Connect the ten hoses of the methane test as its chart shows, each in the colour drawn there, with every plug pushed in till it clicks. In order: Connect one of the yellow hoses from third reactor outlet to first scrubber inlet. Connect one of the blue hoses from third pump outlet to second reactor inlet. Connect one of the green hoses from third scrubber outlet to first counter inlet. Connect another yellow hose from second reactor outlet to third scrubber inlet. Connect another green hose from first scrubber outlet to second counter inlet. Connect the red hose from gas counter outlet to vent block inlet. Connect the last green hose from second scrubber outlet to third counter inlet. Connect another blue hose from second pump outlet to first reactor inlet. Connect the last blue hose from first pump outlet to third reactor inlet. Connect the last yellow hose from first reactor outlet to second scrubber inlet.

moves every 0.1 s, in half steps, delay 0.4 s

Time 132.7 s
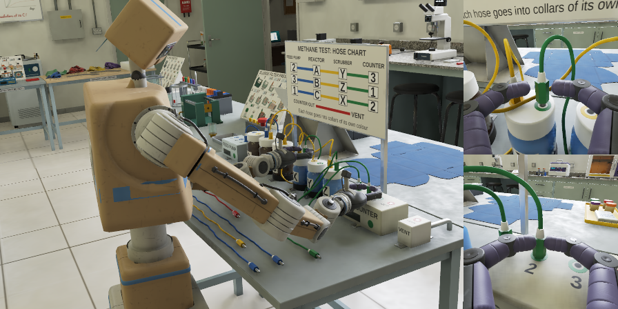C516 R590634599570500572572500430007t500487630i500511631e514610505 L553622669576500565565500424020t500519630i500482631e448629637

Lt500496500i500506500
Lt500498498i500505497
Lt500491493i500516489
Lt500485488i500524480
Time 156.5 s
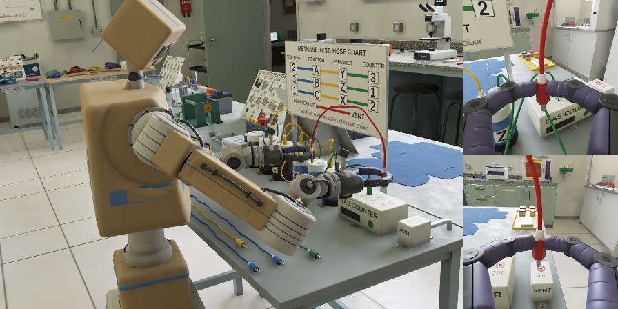C516 R587606549593500536536500407007t500487630i500511631e514600469 L550606607600500501501500400008t500514630i500490630e459616654

R527556507
R536570511
R540570512e501520541
R543556513e506514544
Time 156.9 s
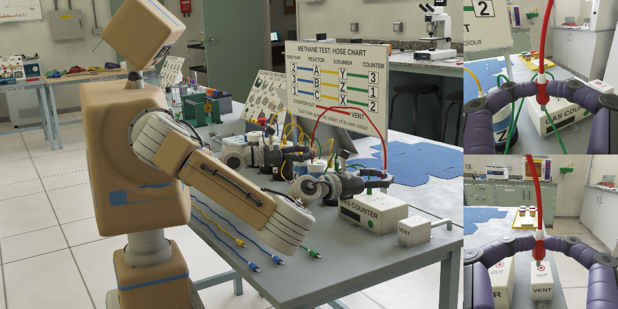C516 R587608549593500536536500407007t500487630i500511631e514600470 L550606607600500501501500400007t500514629i500490630e459616654

R546538517e506510546
R546522519e508506545
R544512519e511502547
R538506517
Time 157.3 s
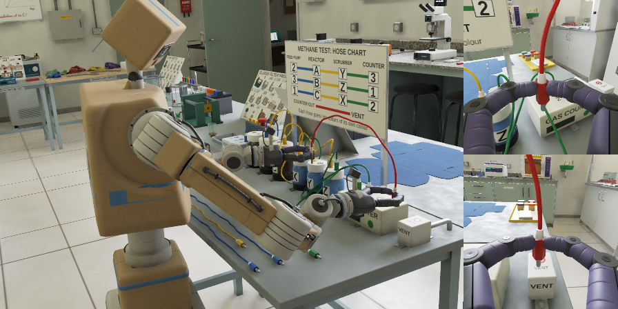C516 R595622551593500536536500407007t500487630i500511631e513605476 L550606607600500501501500400007t500514629i500490630e459616654

R526500512
R514500507
hold
hold
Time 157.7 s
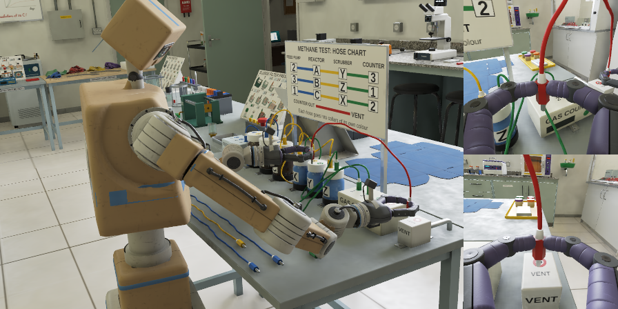C516 R606629555593499536536500407007t500487630i500511631e515607486 L550606607600500501501500400007t500513629i500490630e459616654

hold
hold
hold
Rt500518487
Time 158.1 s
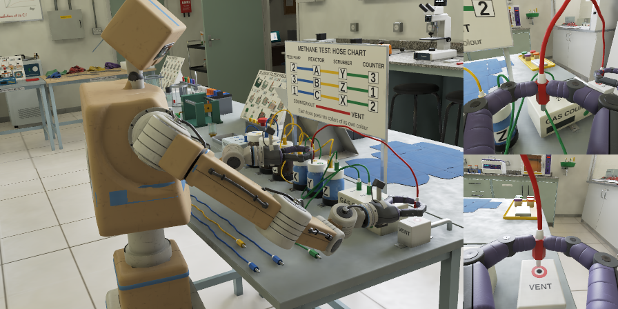C516 R610630557593500536536500407007t500487630i500511631e515607490 L550606607600500501501500400007t500513629i500490630e459616654

R499496498
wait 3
R498500501
R498506501e491514513
R496506501e489518513
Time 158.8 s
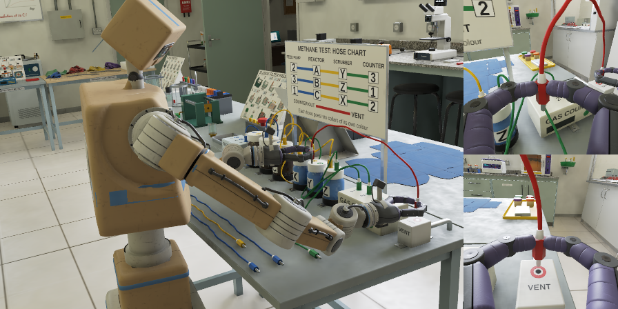C516 R611630556593500536536500407007t500487630i500511631e515607490 L550606607600500501501500400007t500513629i500490630e459616654

R498504499e490512511
R498506501e495508512
R496508501e497506513
R496510501
R498512501
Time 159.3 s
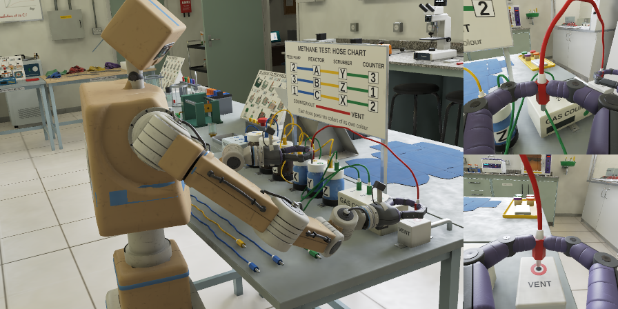C516 R611632556593500536536500407007t500487630i500511631e514609491 L550606607600500501501500400007t500513629i500490630e459616654

R496516499
R496522499
R498520501
R496524499
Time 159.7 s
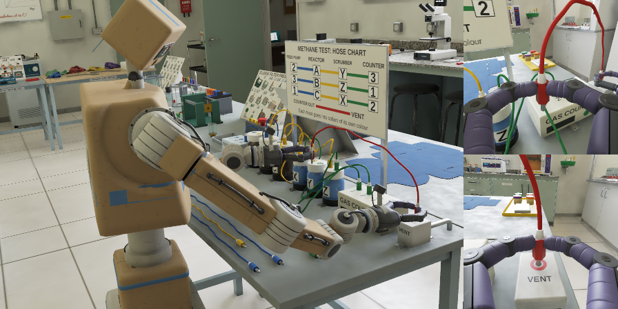C516 R611634556593500536536500407007t500487630i500511631e513610493 L550606607600500501501500400007t500513629i500490630e459616654

hold
R496510501
R496502499
R496494499
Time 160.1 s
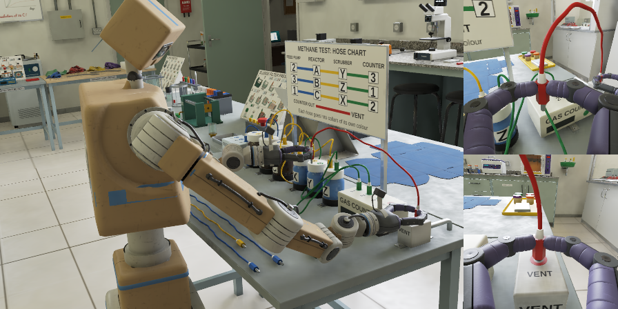C516 R611636556593499536536500407007t500487630i500511631e512612495 L550606607600500501501500400007t500513629i500490630e459616654

R496492499
hold
R496492501
hold
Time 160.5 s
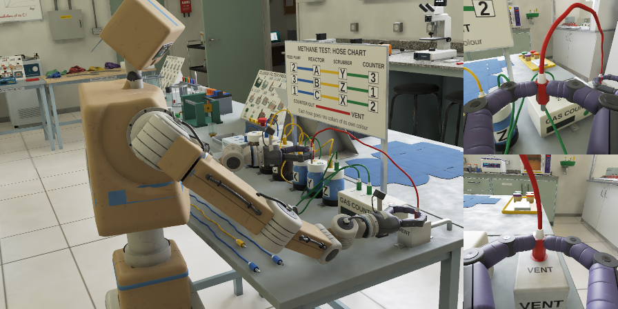C516 R611637556593500536536500407007t500487630i500511631e512612495 L550606607600500501501500400007t500513629i500490630e459616655

Rt500514491i500478485
Rt500505497i500492496
Rt500499500i500501500
Rt500497500i500503500
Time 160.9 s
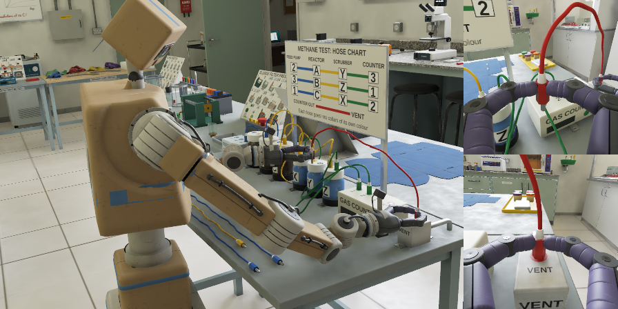C516 R611637556593500536536500407007t500487630i500511631e512612494 L550606607600500501501500400007t500513629i500490630e459616655

Rt500494500i500505500
Rt500489500i500511500
Rt500494499i500510499
Ri500506499
Rt500501500
hold
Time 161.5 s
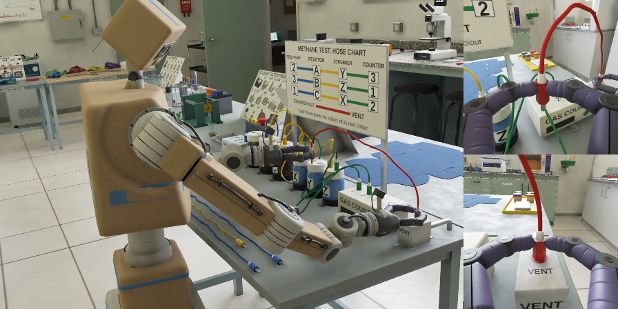C516 R611636556593500536536500407013t500484631i500513631e512612494 L550606607600500501501500400007t500513629i500490630e459616654

hold
Ri500499500
hold
hold
R496496499
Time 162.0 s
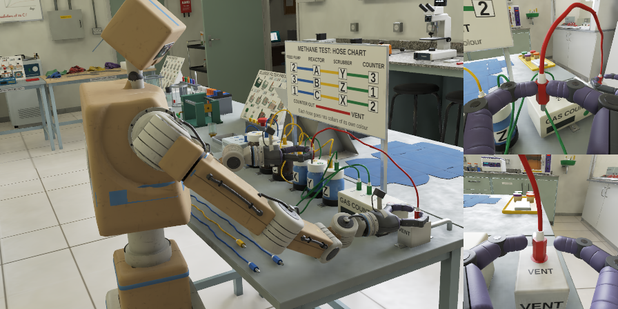C516 R611637556593500536536500407027t500478630i500522630e512612494 L550606607600500501501500400007t500513629i500490630e459616654

R493496498
R488496495
R477494492
R466492488
R452488484500502500500
R439478479
R427462476499502498500
